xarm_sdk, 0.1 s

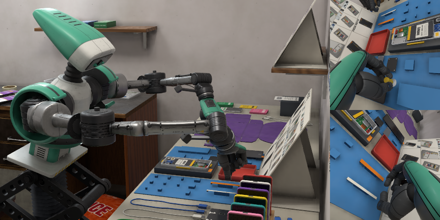R 703 -172 55, 19 2 -98, 0 100 2, 4, tips 18 33 106, 19 60 107, 6 43 75, -10 41 66, -22 39 60. L 562 164 74, 0 0 -100, -57 82 0, 4, tips 15 -36 125, 24 -55 126, 6 -56 125, -10 -43 56, -22 -42 51. Base. Camera 907 -1483 614, -29 92 -25, 96 29 -2
right.set_servo_cartesian([702.6, -171.7, 54.8, 179.1, 10.8, 180.0])
right.set_gripper_position(33)
right.move_thumb(17.7, 33.0, 105.9)
right.move_index(18.5, 59.9, 107.4)
right.move_middle(6.0, 43.4, 74.5)
right.move_ring(-10.2, 40.5, 66.1)
right.move_little(-21.6, 39.0, 59.7)
left.set_servo_cartesian([561.9, 163.8, 74.2, -179.8, -0.1, -145.2])
left.set_gripper_position(40)
left.move_thumb(15.3, -36.2, 125.0)
left.move_index(24.2, -55.2, 126.1)
left.move_middle(6.4, -56.1, 125.5)
left.move_ring(-9.9, -42.7, 56.1)
left.move_little(-21.9, -41.9, 51.0)
base.move(0.0, 0.0, 0.0)

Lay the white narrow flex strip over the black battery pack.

right.set_servo_cartesian([708.0, -175.9, 32.3, 179.6, 11.3, 180.1])
right.set_gripper_position(34)
right.move_thumb(17.6, 33.0, 105.9)
right.move_index(18.4, 60.2, 107.5)
right.move_middle(6.7, 43.4, 74.0)
right.move_ring(-10.2, 40.5, 66.6)
right.move_little(-21.4, 39.0, 60.2)
left.set_servo_cartesian([561.8, 163.8, 73.9, -179.9, -0.1, -145.2])
left.set_gripper_position(0)
left.move_thumb(16.3, -48.1, 121.0)
left.move_index(21.9, -47.1, 123.2)
left.move_middle(6.4, -51.4, 123.5)
left.move_ring(-10.0, -42.7, 56.5)
left.move_little(-21.5, -42.0, 51.0)
base.move(-0.1, 0.0, 0.0)
